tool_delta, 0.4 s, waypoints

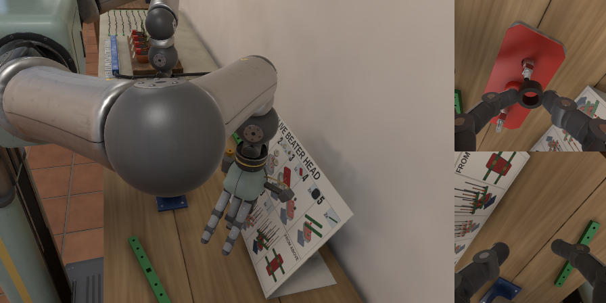R 71 527 490, 0 100 0, -54 0 -84, 41, tips 0 -30 145, 23 99 133, 0 29 146, -23 103 129. L -132 555 817, 4 99 -9, 79 2 61, 20, tips 0 20 145, 23 -79 145, 0 -18 146, -23 -84 143. Base. Camera 746, 4 59 81, 100 -8 0

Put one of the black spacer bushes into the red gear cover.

R500500500500500500501t500500500i500503497m500500500r500499500 L506494513500500500485t500490497i500500500m500513495r500495497 B500500500
